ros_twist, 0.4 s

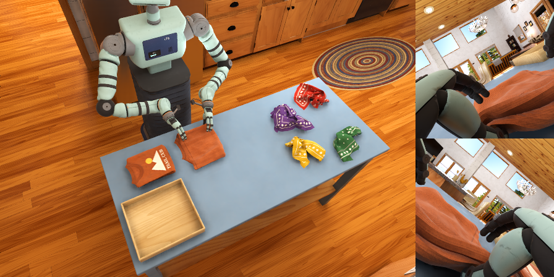R 488 -57 880, 58 17 -80, 81 -1 58, 50, tips 12 8 104, 18 71 105, 3 71 105. L 492 81 880, 53 -37 -76, -81 3 -58, 51, tips 13 -8 104, 18 -71 105, 3 -71 105. Base. Camera 1292 -341 2098, -50 27 -82, 44 90 3

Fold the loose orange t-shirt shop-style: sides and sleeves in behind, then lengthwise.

right_twist: {linear: {x: -0.076, y: 0.000, z: -0.003}, angular: {x: 0.00, y: 0.00, z: 0.00}}
right_gripper: {position: 0.050}
right_thumb: {thumb_x: 0.000, thumb_y: 0.000, thumb_z: 0.000}
right_index: {index_x: 0.000, index_y: 0.000, index_z: 0.000}
right_middle: {middle_x: 0.000, middle_y: 0.000, middle_z: 0.000}
left_twist: {linear: {x: -0.075, y: -0.001, z: -0.001}, angular: {x: 0.00, y: 0.00, z: 0.00}}
left_gripper: {position: 0.051}
left_thumb: {thumb_x: 0.000, thumb_y: 0.000, thumb_z: 0.000}
left_index: {index_x: 0.000, index_y: 0.000, index_z: 0.000}
left_middle: {middle_x: 0.000, middle_y: 0.000, middle_z: 0.000}
cmd_vel: {linear: {x: 0.000, y: 0.000}, angular: {z: 0.000}}
